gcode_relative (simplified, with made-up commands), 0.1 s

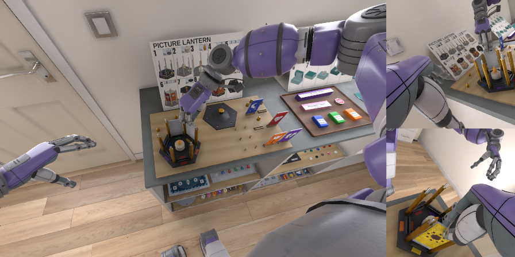R 421 -136 967, 8 12 -99, -33 94 9, 0, tips 15 38 124, 24 52 125, 6 54 125, -10 43 56. L 366 207 993, 12 -45 -88, -67 62 -40, 96, tips 15 12 123, 21 -106 124, 4 -106 125, -13 -107 122. Base. Head -21 55. Camera 99 -26 1400, 54 -20 -82, -35 -94 0

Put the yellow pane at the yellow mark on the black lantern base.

T1 G91 G1 X-0.2 Y0.3 Z-2.6 A0.0 B0.0 C0.0 S0.6
